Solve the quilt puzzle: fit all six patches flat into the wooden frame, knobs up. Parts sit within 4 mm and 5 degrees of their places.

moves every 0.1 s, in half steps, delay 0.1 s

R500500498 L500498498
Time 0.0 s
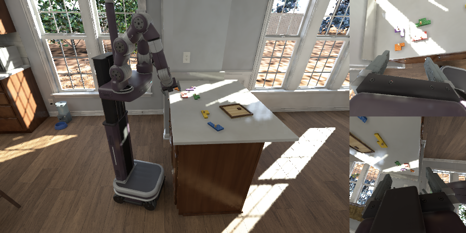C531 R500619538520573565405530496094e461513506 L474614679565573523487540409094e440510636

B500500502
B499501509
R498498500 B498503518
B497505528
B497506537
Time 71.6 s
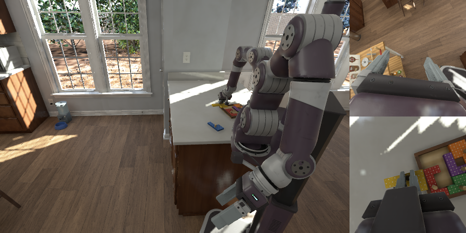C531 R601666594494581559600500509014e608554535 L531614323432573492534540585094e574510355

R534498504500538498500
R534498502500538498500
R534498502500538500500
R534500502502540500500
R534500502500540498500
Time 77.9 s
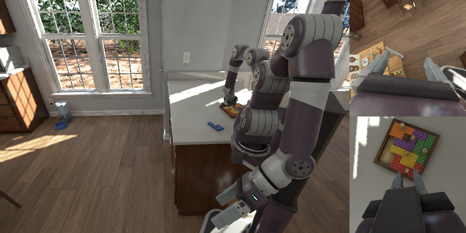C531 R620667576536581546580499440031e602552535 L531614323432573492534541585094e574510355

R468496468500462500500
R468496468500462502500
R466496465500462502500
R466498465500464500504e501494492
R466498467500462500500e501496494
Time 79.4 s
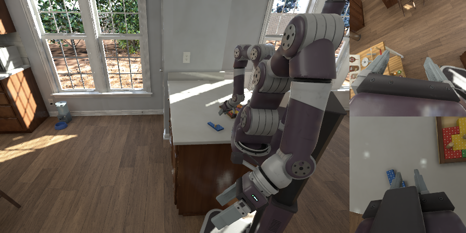C531 R592667547477582552591500541035e603551527 L531614323432573492534540585094e574509355

R468506464500460500500
R469508462500460500500
R470512464500464500500
R474514470500470500500
R481516477500476500500
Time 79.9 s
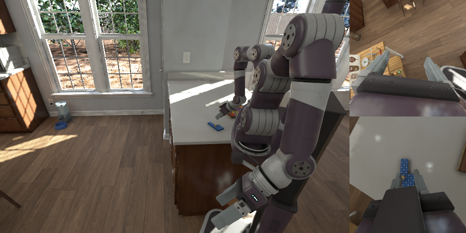C531 R584669536461582541572500570035e603554527 L531614323432573492534540585094e574509355

R488516486500484500500
R493514493500490500500
hold
hold
hold
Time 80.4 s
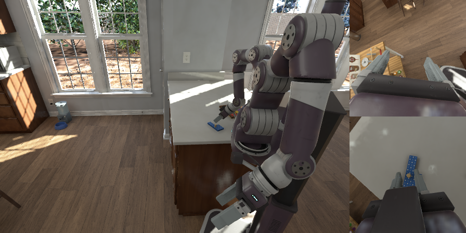C531 R580673533455582535561499579035e602558528 L531614323432573492534540585094e574509355

hold
hold
R500500502
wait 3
R498510502
R496520503498500500500
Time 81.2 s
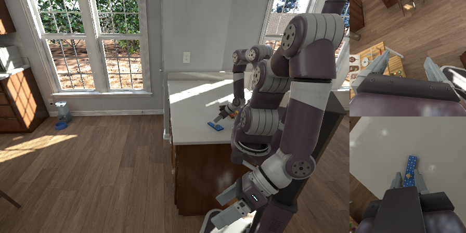C531 R580673533455582535561499579035e603558528 L531614323432573492534540585094e574509355

R494530503
R493534505
R496532501
R500526500
R500518500
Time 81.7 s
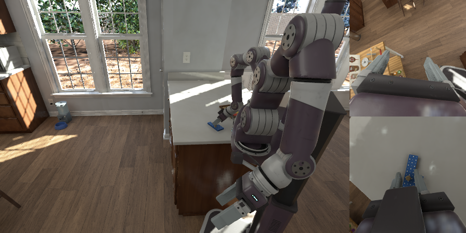C531 R579681534455583534561500579035e601566530 L531614323432573492534540585094e574509355

R500514500
hold
hold
R500498500500500500465
hold
hold
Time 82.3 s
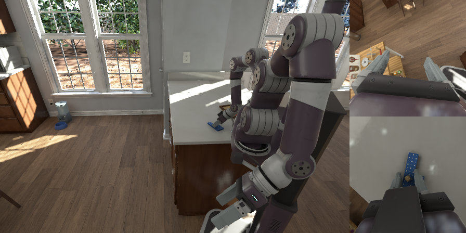C531 R579684534455583535561500579035e601569531 L531614323432573492534540585094e574509355

hold
hold
hold
hold
hold
hold
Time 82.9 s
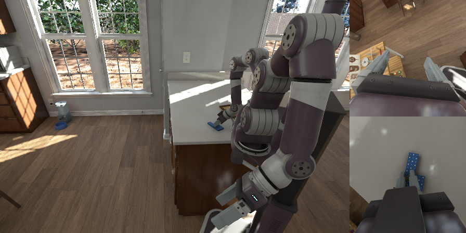C531 R579684534455583535561500579014e601569531 L531614323432573492534540585094e574509355

hold
R500488498
R500472500
R501456504500502500500
R505448509500506500500
R512450520500512500500
R516458532500520500500
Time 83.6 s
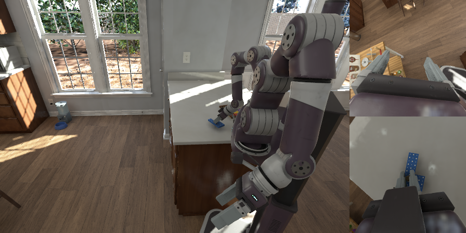C531 R579675535456583536563500578014e601560529 L531614323432573492534540585094e574509355

R522470547500528500500
R527480556500534500500
R530484562500538500500
R532488563500540500500
R532488563500538500500
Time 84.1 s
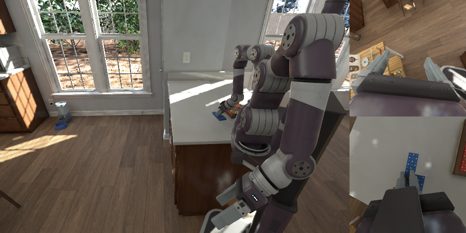C531 R586668547467583545581501558014e604551528 L531614323432573492534540585094e574509355

R532490561500538498500
R532490561502540498500
R533492559502540498500
R533492559500538500500
R533494559500538500500
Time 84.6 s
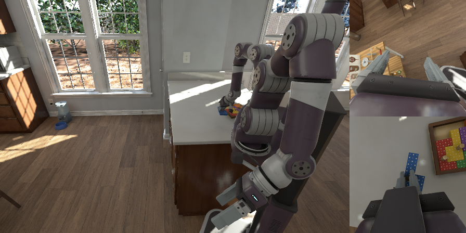C531 R595665564485582555597500526013e604548529 L531614323432573492534540585094e574509355

R533494559500540498500
R533496559500540498500
R533498559500538500500
R533500559500538500500
R533500557500540498500
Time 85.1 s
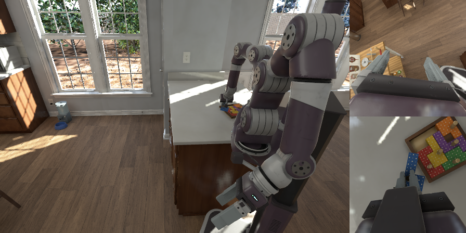C531 R603665580505583556600501491014e604549532 L531614323432573492534540585094e574509355

R533500557500540498500
R531502554502538498500
R531504554502538498500
R533504555500538500500
R533504557500538500500
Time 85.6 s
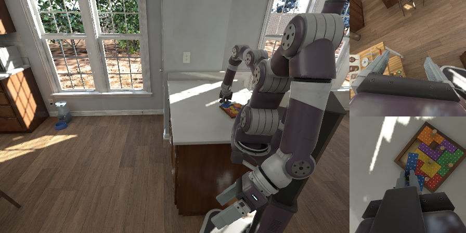C531 R612665596525582551590500456014e603554539 L531614323432573492534540585094e574509355

R531506556502538500500
R530510552502536498500
R526514546500532498500
R521520539500528500500
R515526526502520500500
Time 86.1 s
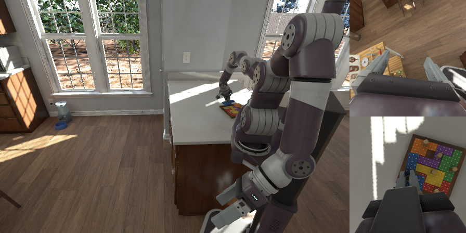C531 R621668610541582539569500428014e604565546 L531614323432573492534540585094e574509355

R510530515502512500500
R505528507
R500522500
R498512498
hold
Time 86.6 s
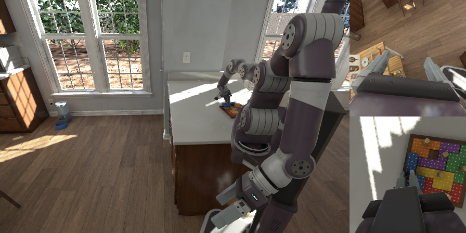C531 R623676614545582535561500421014e605577548 L531614323432573492534540585094e574509355

R500498498
hold
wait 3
R499496496
hold
hold
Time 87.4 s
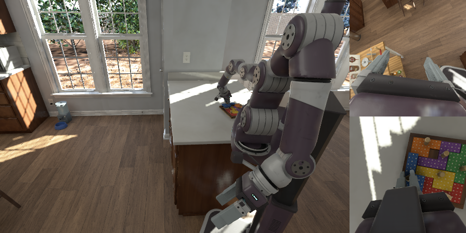C531 R623676614544582535561501421013e605577548 L531614323432573492534541585094e574509355

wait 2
R500500500498502500500
R500502500498504500500
R500506500
R500508498
R500508498
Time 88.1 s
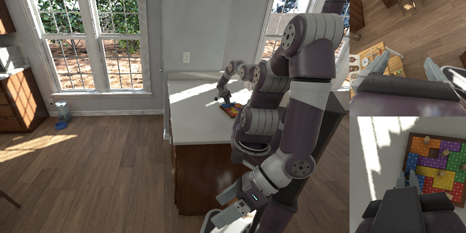C531 R623677614545583533560500420013e605579548 L531614323432573492534541585094e574509355

R500508498
R500510498
R500510498
R500508500
R498510500
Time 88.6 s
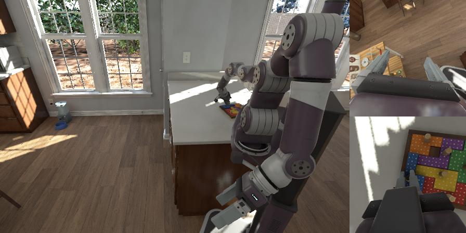C531 R623680614545583534560500420013e605582548 L531614323432573492534540585094e574509355

R498508498500502500500
R500504498
R500500498500500500500
hold
hold
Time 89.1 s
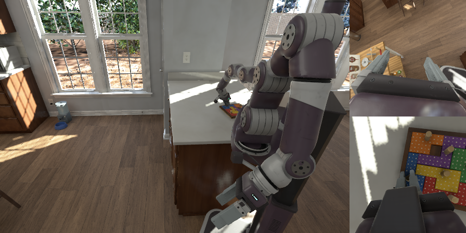C531 R623682614546583533559499420013e605584548 L531614323432573492534540585094e574509355

R500500498500500500510
R500500498500500500509
hold
hold
R498492498
R498480498
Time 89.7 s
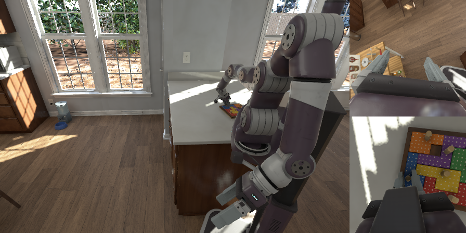C531 R623682614546583533559499420022e605584548 L531614323432573492534541585094e574509355

R499466496500500500503
R500452486
R500444470500500500513
R500442450
R499442431500500500517
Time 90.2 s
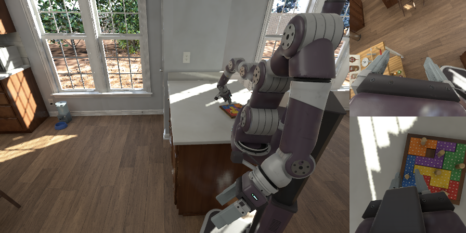C531 R623673611545583534560500420039e604572547 L531614323432573492534541585094e574509355

R499446415
R500448405498502500517
R501450401
R500452403498502500514
R499456411
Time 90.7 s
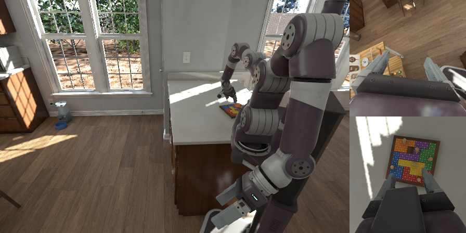C531 R623659590545582534560500420073e603549540 L531614323432573492534541585094e574509355

R500464425498502500507
R500474441
R501484462
R502492482
hold
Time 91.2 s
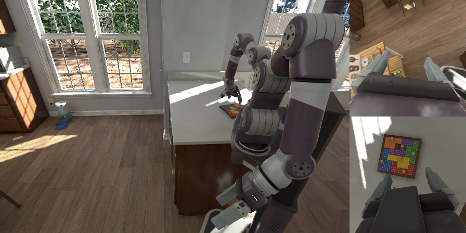C531 R622650572545583534560500420094e602536531 L531614323432573492534540585094e574509355

hold
hold
hold
hold
hold
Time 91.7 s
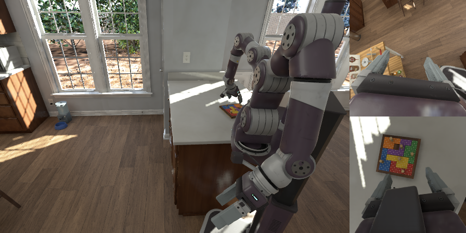C531 R623650572545583533559500420094e602536531 L531614323432573492534540585094e574509355

hold
hold
hold
hold
hold
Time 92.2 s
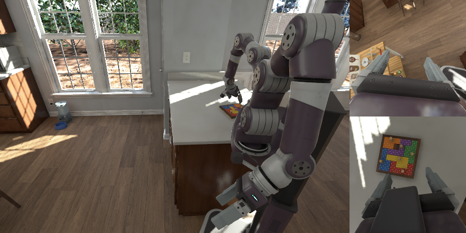C531 R623650572545583533559500420094e602536531 L531614323432573492534540585094e574509355

done
